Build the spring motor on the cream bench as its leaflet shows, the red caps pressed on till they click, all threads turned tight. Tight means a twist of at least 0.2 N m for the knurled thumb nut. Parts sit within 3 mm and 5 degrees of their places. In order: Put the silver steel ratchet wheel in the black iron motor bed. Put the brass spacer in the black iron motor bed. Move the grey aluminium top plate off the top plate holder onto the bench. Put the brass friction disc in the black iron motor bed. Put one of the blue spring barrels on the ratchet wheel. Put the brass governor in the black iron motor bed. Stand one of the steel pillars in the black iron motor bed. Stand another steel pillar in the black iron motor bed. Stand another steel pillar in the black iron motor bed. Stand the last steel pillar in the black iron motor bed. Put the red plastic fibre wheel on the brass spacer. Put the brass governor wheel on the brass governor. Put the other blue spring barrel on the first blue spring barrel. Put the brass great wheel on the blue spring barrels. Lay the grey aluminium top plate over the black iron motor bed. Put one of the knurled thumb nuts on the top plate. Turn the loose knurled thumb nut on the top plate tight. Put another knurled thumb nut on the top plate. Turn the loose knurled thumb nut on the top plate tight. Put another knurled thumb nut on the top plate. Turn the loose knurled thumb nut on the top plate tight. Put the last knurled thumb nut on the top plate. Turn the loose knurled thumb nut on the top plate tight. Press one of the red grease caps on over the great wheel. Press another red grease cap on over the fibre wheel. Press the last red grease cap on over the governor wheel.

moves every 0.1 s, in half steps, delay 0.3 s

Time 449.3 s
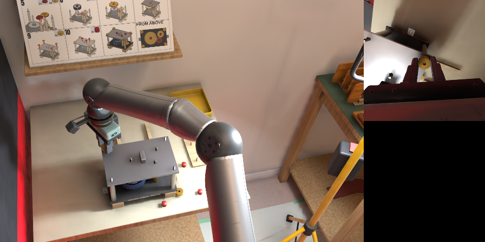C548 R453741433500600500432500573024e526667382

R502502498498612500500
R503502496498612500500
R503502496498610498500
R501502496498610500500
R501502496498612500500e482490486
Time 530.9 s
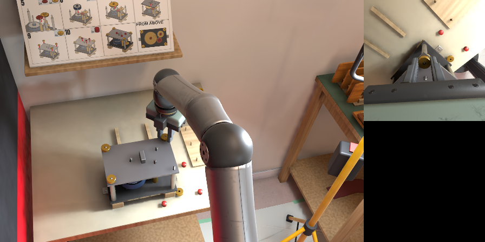C548 R498741445500600500582500443024e526650366

R500502500500612500500
R500502500500610500500
R500502500500612500500
R500502500500612500500
R500502500500604500510
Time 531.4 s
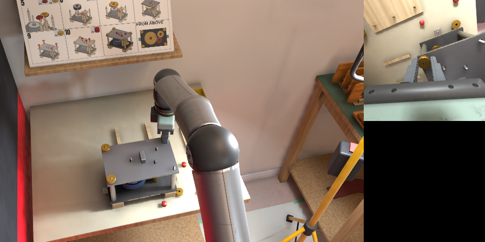C548 R498741445500600500488500401024e520649364

R500502500500564500500
hold
R500500500500502500500
R500500500500492500500
R500500500500452500500
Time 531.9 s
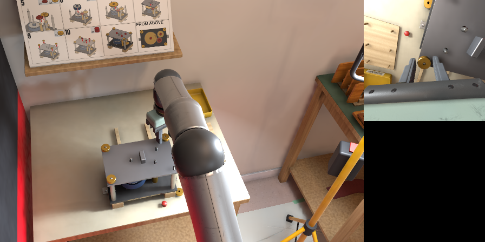C548 R498741445500600500419500442034e513650362

R500498500500408500500e527496507
R500498500500390500500
R500500500500388500500
R500500500500388500500
R500500500500388500500
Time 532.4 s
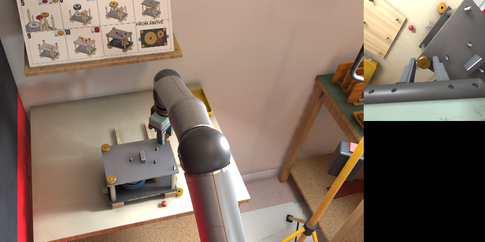C548 R498741445500600500455500411034e516650363

R500500500500388500500
R500500500500388500500
R500500500500388500500e533502510
R500500500498390500500
R502502500498388500500
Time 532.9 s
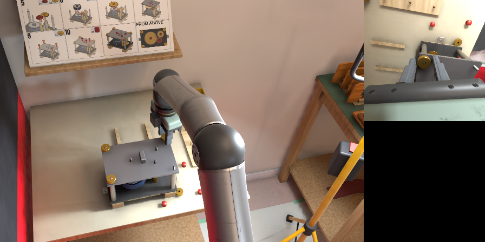C548 R498741445500600500558500418034e523649365

R500502500500388500500
R500500500500388500500
R500500500500388500500
R500500500500388502500
R500500500500388500500e532508512
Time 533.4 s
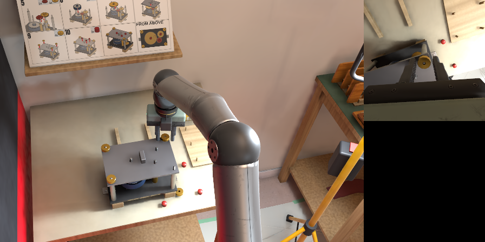C548 R498741445500600500600500502034e530650367

R500500500500388500500
R500500500500390500500
R500500500500390500500
R500500500500388500500
R500500500500388500500
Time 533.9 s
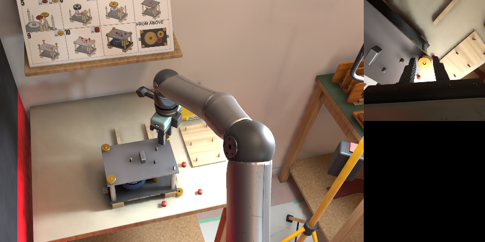C548 R498741445500600500535500594034e538652370

R500500500500388500500
R500502500500388500500e531520516
R500500500500388500500
R500500500500388500500
R498500500500396500466
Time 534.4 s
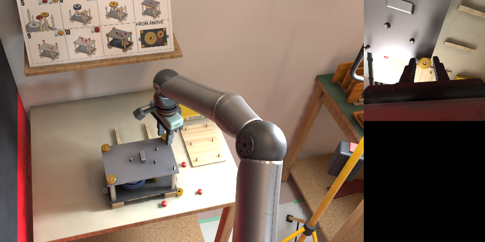C548 R498741445500600500434500575034e545655373

R502500500500436500500
hold
R500500500
hold
hold
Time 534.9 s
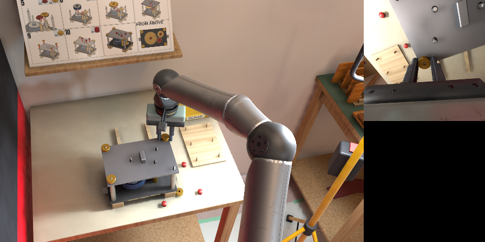C548 R498741445500600500400500502024e552660376

R500500500500548500500
R500500500500596500500
R500500500500612500500e478484489
R500500500500612500500
R500500500500612500500
R502500500500612500500
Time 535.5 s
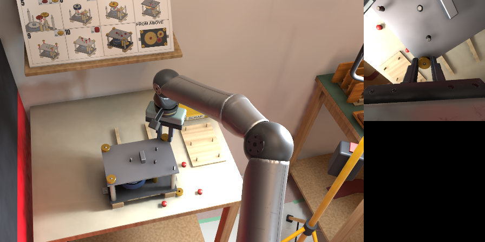C548 R498741445500600500407500538024e549658375

R502500500500612500500
R502500500500612500500
R502500498500610498500
R502500498500612498500e475492491
R502500498498612500500
